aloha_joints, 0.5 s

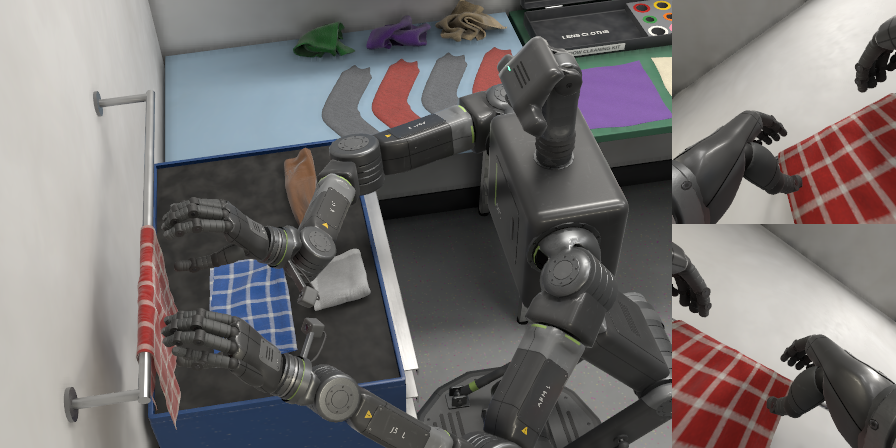R joints 92 -14 -74 58 -44 -59 96, 643 194 1349, 99 16 0, 0 0 100, 60, tips 15 10 125, 21 84 125, 4 85 126, -12 85 122, -28 87 109. L joints 56 46 -16 91 5 -8 48, 641 366 1345, 99 -15 0, 0 -1 -100, 66, tips 15 -6 125, 21 -87 125, 4 -87 126, -13 -88 122, -27 -88 110. Torso joints 294. Base. Camera 464 1098 2286, -4 -70 -72, -99 13 -6
[0.969, 0.795, -0.271, 1.592, 0.090, -0.133, 0.831, 0.69, 0.015, -0.006, 0.125, 0.021, -0.087, 0.125, 0.004, -0.087, 0.126, -0.013, -0.088, 0.122, -0.027, -0.088, 0.110, 1.610, -0.236, -1.294, 1.018, -0.763, -1.034, 1.681, 0.62, 0.015, 0.010, 0.125, 0.021, 0.084, 0.125, 0.004, 0.085, 0.126, -0.012, 0.085, 0.122, -0.028, 0.087, 0.109, 0.294, 0.000, 0.000, 0.000]

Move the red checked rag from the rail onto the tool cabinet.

[0.971, 0.794, -0.272, 1.595, 0.090, -0.137, 0.831, 0.68, 0.015, -0.007, 0.125, 0.021, -0.087, 0.125, 0.004, -0.088, 0.126, -0.013, -0.088, 0.122, -0.028, -0.089, 0.109, 1.607, -0.227, -1.293, 1.032, -0.761, -1.037, 1.675, 0.62, 0.015, 0.009, 0.125, 0.021, 0.084, 0.125, 0.004, 0.084, 0.125, -0.012, 0.085, 0.122, -0.028, 0.087, 0.109, 0.294, 0.000, 0.000, 0.000]
